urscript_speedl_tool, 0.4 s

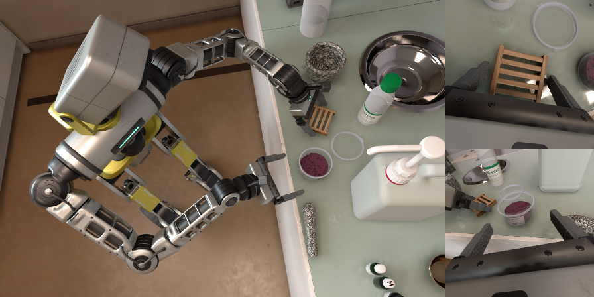R 90 897 270, 86 39 34, 36 0 -93, 109. L 199 951 476, 51 83 -23, -42 0 -91, 110. Camera 968, -11 92 37, 99 12 0

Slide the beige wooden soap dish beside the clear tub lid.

speedl(in_tool([0.000, 0.000, 0.000, 0.00, 0.00, 0.00]), a=5) # right
rq_move(3) # right
speedl(in_tool([-0.001, 0.000, 0.001, 0.00, 0.00, 0.00]), a=5) # left
rq_move(72) # left
